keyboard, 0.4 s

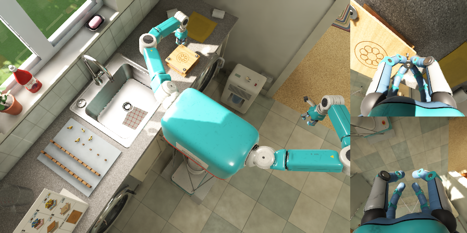R 684 1207 438, 0 100 0, 99 0 -12, 26, tips 0 -20 123, 20 0 123, 0 20 123, -20 0 123. L 8 1327 1048, 0 100 1, -73 0 68, 14, tips 0 13 123, 14 0 122, 0 -14 123, -13 0 122. Base. Camera 1438, -2 93 35, 100 3 0

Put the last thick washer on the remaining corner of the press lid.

L> a1 f4 x14
